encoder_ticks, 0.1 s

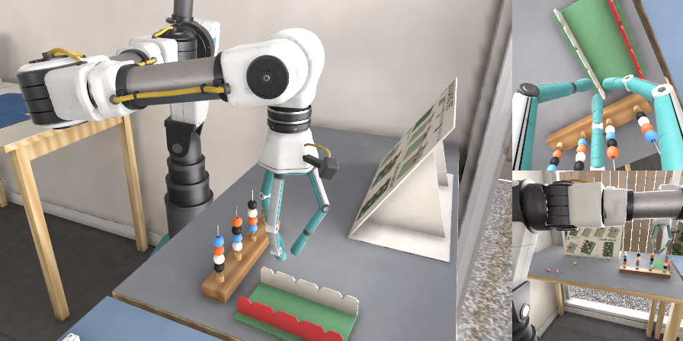R joints 94 101 -76 91 -89 99 -24, 380 -617 899, 1 0 -100, -97 -24 -1, 15, tips 0 -13 200, 12 7 200, -12 7 200. Torso joints 237. Base. Camera 421 -1143 1283, -15 89 -43, 99 16 0
3118,3194,1184,3085,1031,3175,1780,15,0,-13,200,12,7,200,-12,7,200,237,0,0,2048

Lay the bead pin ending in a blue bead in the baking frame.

3154,3273,1218,3140,1045,3246,1878,15,0,-13,200,13,7,200,-12,7,200,238,0,0,2048
